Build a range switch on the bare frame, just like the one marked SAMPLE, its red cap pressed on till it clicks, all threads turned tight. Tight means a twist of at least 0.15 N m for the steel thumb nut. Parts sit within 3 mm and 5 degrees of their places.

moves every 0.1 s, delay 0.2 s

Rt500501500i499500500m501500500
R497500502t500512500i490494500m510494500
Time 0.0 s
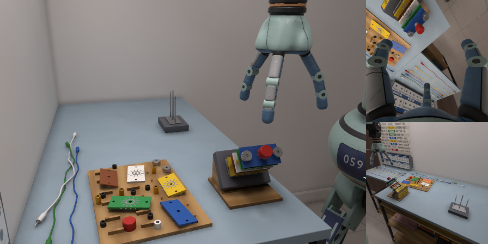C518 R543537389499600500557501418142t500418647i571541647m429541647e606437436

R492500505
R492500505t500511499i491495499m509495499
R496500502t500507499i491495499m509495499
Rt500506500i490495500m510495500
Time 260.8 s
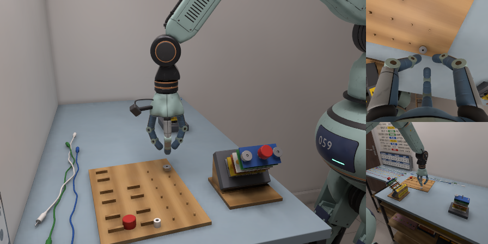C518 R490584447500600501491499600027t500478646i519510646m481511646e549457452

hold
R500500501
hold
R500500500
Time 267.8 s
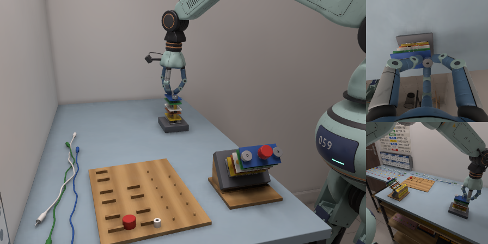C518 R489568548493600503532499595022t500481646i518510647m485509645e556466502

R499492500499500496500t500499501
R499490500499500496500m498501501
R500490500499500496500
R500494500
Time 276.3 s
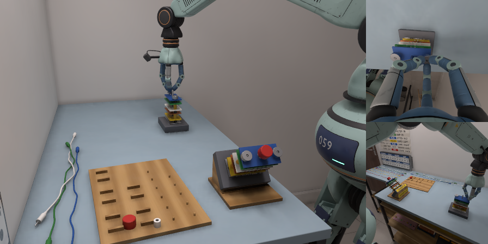C518 R488565549499600501537499593009t500487647i512506647m490505647e555469502

R500503499499556500500t500501499
R500503499499555499500
R500503499499556499500i497501499m501499499
R500503499500556500500t500499501m501500500
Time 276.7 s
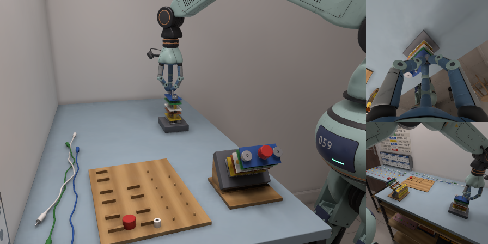C518 R488565548499600501590501544008t500489646i512504647m488501646e555469502

R501502499500553500500i496502500
R500500499499532500500m502501500
R500497499499508500500i496503500m502504500
R500497500500479500500m501503500
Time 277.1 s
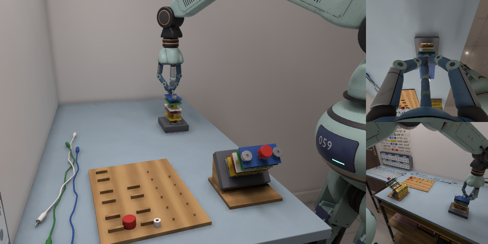C518 R488565548499600501595501470008t500488647i511505647m488501646e555469502

R500498500501456500500m501503500
R500499500500447500500i501499499m500502500
R500500500500446499500i502499500
R500500500500445500500
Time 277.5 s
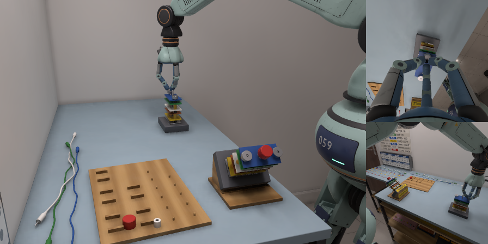C518 R488564548499600501600501509007t500488647i508507647m490505646e555468502

R500500500500445500500
R500500500501446500500i501500500
R500500500500445500500
R500500500500445500500
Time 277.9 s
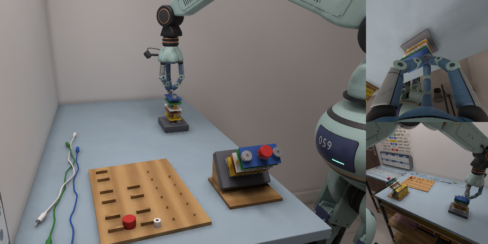C518 R488564548500600501560499580008t500488647i510506647m490506646e555468502

R500501500500444500500
R500500500500445500500
R500500500500446500500
R500500500500445500500
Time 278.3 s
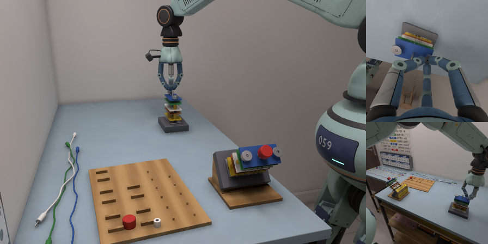C518 R488564548500600501482499598008t500488647i510506646m490506646e555468502

R500500500501445500500
R500500500501445500500
R501500500500446500500
R501500500500445499500
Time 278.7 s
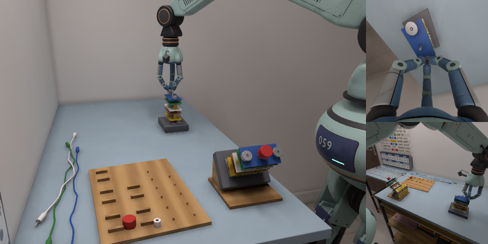C518 R488564548499600501410499543008t500488647i510506646m490506646e555468502

R500500500500445499500
R499500500500445500500
R500500500500445500500
R500500500501446500500
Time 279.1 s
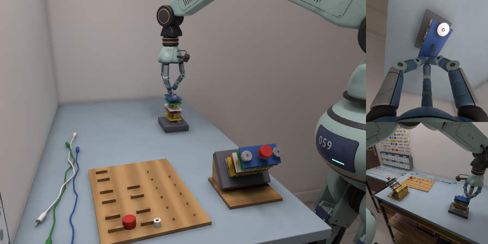C518 R488564548500600501404500472008t500488647i510506646m490506646e555468502

R500500500501445500500
R500500500500445500500
R500500500500446500500
R500500500500446500500
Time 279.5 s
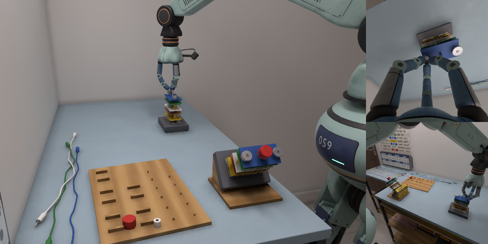C518 R488564548500600501466501406008t500488647i510506646m490506646e555468502

R500500500500446500500
R500502500501446500500
R500503500501449500500
R500502500500469500500
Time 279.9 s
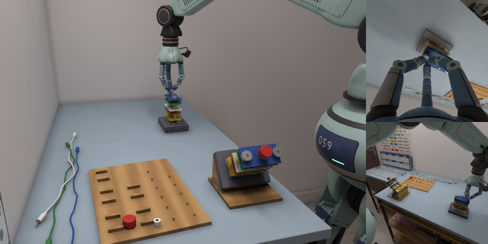C518 R488564548500600501537501407008t500488647i510506646m490506646e555469502

hold
hold
hold
R500502500500500500500
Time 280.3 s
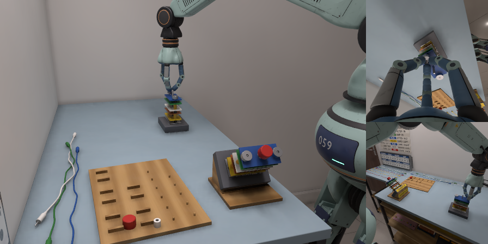C518 R488565548500600501569501428008t500488647i510506646m490506646e555469502

R500503500500504500500
R500503500500523500500
R501503500500544500500
R501503500499553500500
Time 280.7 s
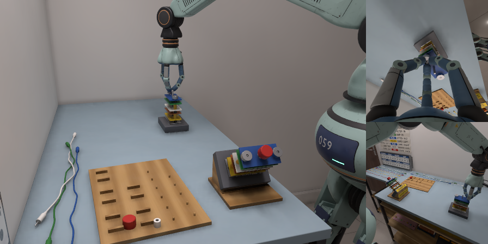C518 R488565548499600501564501423008t500488647i510506646m490506646e555469502

R501503500499555500500
R501503500499555499500
R501503500499555499500
R501503500499556500500
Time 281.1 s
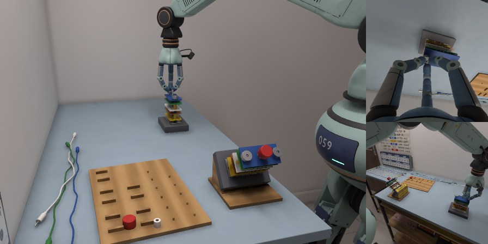C518 R488565548499600501481501402008t500489646i510506646m489506647e555469502

R501503500500556500500
R501503500499555499500
R501503500499555500500t500498501m500498500
R501503500499556500500
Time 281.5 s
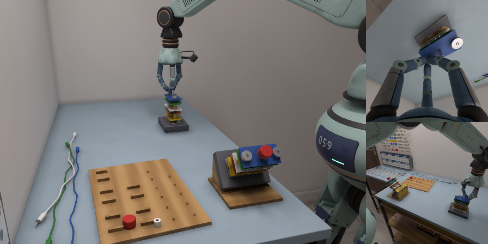C518 R488565548499600501415500448008t500489646i510506646m489508647e555469502

R502503500499556499500t500497501m500497500
R502503500499557499500m500496500
R501503499500555500500t500497501
R501503499499556500500m500495500
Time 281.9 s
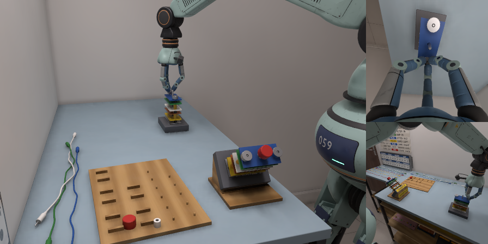C518 R488565548499600501404499528009t500488647i510506646m490509647e555469502

R501503499499555500500m499494499
R501503499499557500500t500501500
R501503499499556500500m499494499
R501503499499555500500m499493499
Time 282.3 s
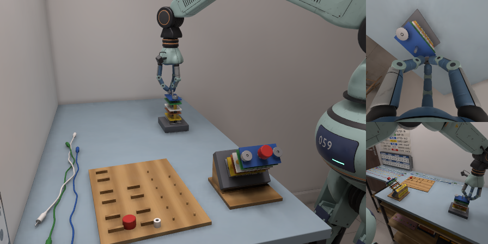C518 R488565548499600501457498590010t500486647i511506647m490508647e555469502

R501503499499555500500m499494500
R501503499499554500500t500501499i499500500
R501503499499555499500m501499500
R500503499499556499500i498500500
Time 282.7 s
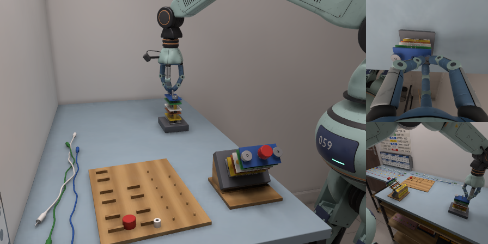C518 R488565548499600501537499593009t500487647i512506647m488502647e555469502

R500503499500556500500
R501503500500555500500i497500500m501501500
R501503500499555500500i497501500m501502500
R501503499499555500500
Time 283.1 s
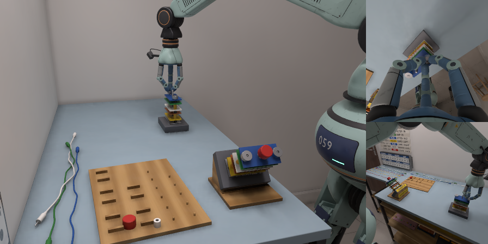C518 R488565548499600501590500544008t500488646i512505647m488502647e555469502

R500502499499552500500i497502500m502503500
R500500499500533500500m502504500
R500498499500508499500i496503500m502504500
R500497499500479499500
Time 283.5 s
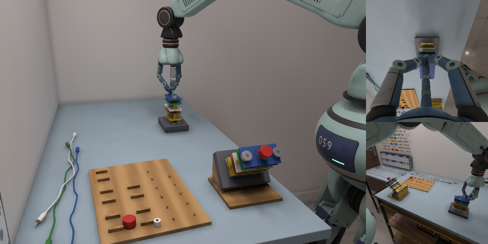C518 R488565548499600501595501467007t500488646i511505647m489504647e555469502

R500498500500457500500m500501500
R500499500500448500500i500500499m499500500
R500500500500446500500i502499500
R500500500500444500500
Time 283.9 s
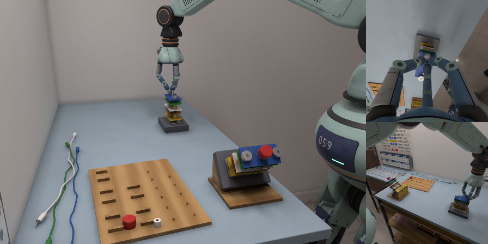C518 R488564548500600501600500509007t500488646i508507647m491507647e555468502

R501500500500445500500
R501500500500446500500
R500500500500445500500
R500500501500446500500
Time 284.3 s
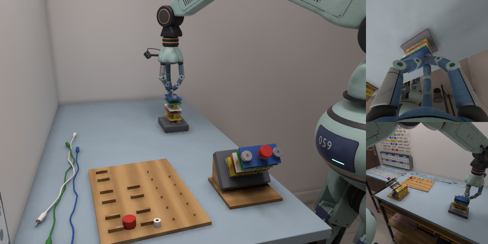C518 R488564548500600501560500580008t500488646i510506647m490506647e555468502

R500500500500445500500
R500500500500446500500
R500500500501445500500
R500500500501446500500
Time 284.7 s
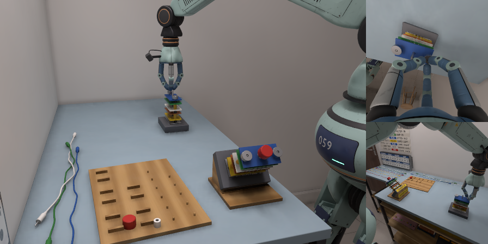C518 R488564548499600501481499598008t500488646i510506647m490506647e555468502

R500500500500445500500
R500501500500445499500
R500501500500445500500
R500500500500445500500
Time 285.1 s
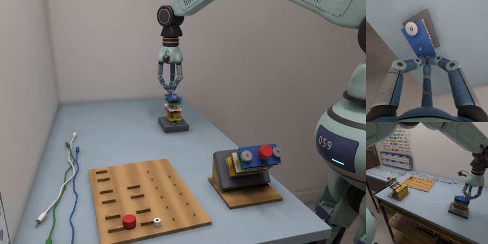C518 R488564548499600501415499552008t500488646i510506647m490506647e555468502

R500499500501445500500
R500500500501445500500
R500500500500445500500
R500500500500446499500
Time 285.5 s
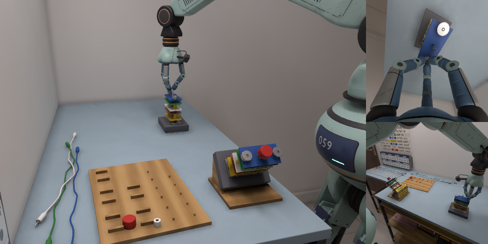C518 R488564548499600501407500462008t500488646i510506647m490506647e555468502

R500500500501445500500
R500500500500445500500
R500500500500446500500
R500501500501445500500
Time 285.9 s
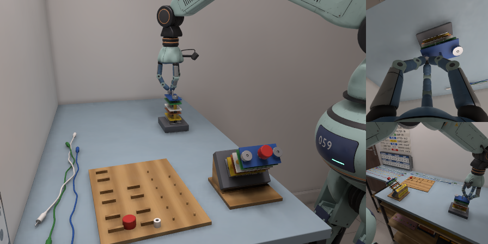C518 R488564548499600501465500406008t500488646i510506647m490506647e555468502

R500500500501445500500
R500501500500446500500
R500503500500450500500
R500502500500468500500
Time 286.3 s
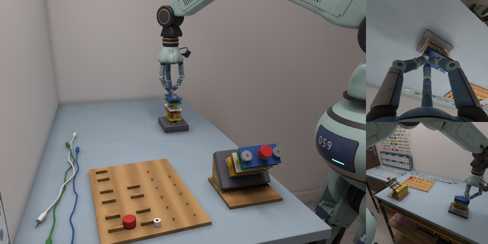C518 R488564548499600501546501411008t500488646i510506647m490506647e555469502

hold
hold
hold
R500502500500500500500
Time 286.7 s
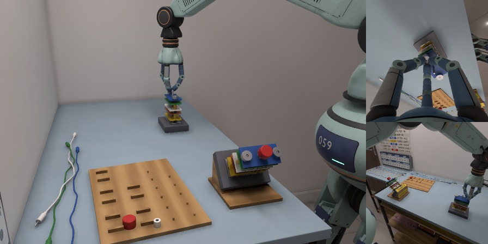C518 R488565548500600501569501428008t500488646i510506647m490506647e555469502

R500504500500504500500
R500503500500523500500
R500503500500544500500t500500501
R500503500500553500500i501500500m500499500
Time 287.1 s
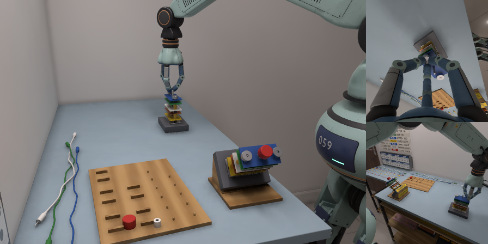C518 R488565548499600501564501423008t500488646i510506647m490507647e555469502

R501503500500555500500
R501503500499554500500
R501503500499557500500
R501503500499555499500
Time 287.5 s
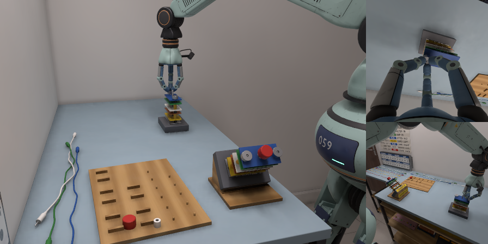C518 R488565548499600501491501400008t500489647i510506647m489506647e555469502

R501503500499555499500
R501503500499555500500t500498500
R501503500499555500500m501498499
R502503500499555500500t500497501m501497499
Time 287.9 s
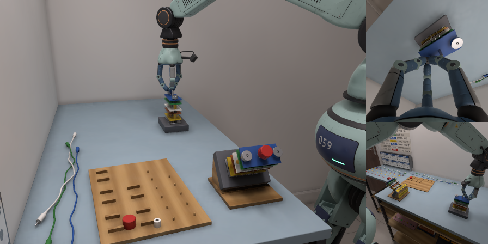C518 R488565548499600501420500440008t500489646i511506647m489507647e555469502

R502503500499556500500
R502503500499555499500m500495499
R501503500499556499500
R501503499500556500500m500494499
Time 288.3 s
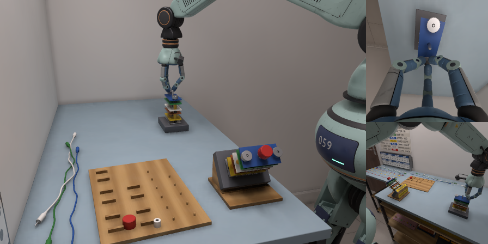C518 R488565548499600501404499528009t500488647i511506647m490509647e555469502

R502503499500556500500i499500500m500494499
R501503499499555500500m500493499
R501503499499555500500
R501503499499554500500t500501500
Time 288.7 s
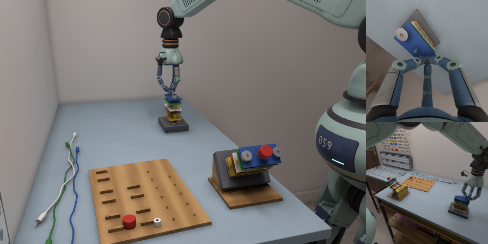C518 R488565548499600502448498586010t500487647i512506647m489507646e555469502

R501503499499554500500
R501503500499555500500i497501500
R501503500499555500500m502498500
R501503499499555499500
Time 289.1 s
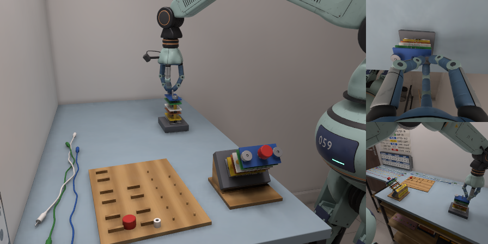C518 R488565548499600501538499592009t500487647i512505647m489504646e555469502

R501503499499556499500i496502500m502499500
R501503499500556500500t500501499i495502499m502500499
R501503500500556500500i495503499m502501499
R501503500499555500500m502502499
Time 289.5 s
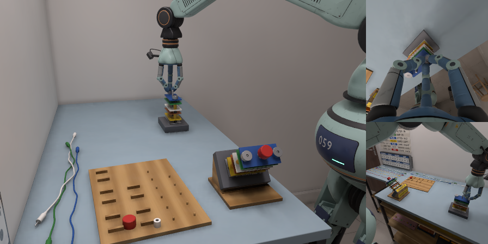C518 R488565548499600501594500534008t500488647i512504647m489503647e555469502

R501503499499552500500i495504499
R501500499499531500500i495504499m503503500
R500497499500507499500i495504499
R500497499500480499500m500502500
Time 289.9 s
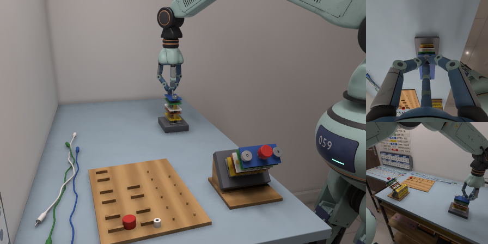C518 R488565548499600501595501470007t500488646i511505647m489504646e555469502

R500498500500457500500i499499499
R500499501500447500500i502498500m498500500
R500500500500446500500i503498501
R500500500500446500500
